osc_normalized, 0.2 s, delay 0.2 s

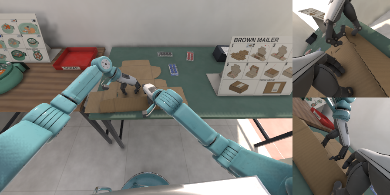R 515 -44 43, 26 8 -96, 92 28 27, 24, tips 17 20 106, 16 75 107, 6 44 74. L 584 42 17, 1 0 -100, -16 99 0, 41, tips 16 -17 124, 21 -73 125, 4 -74 125. Base. Camera 163 -7 511, 60 -6 -79, -9 -100 0

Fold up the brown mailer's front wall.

[0.024, 0.002, -0.016, -0.041, 0.161, -0.032, 0.11, -0.019, -0.034, 0.022, 0.000, 0.010, 0.016, 0.000, 0.000, 0.000, 0.000, 0.000, 0.000, 0.000, 0.000, 0.000, 0.45, 0.000, 0.000, 0.000, 0.000, 0.000, 0.000, 0.000, 0.000, 0.000, 0.000, 0.000, 0.000]
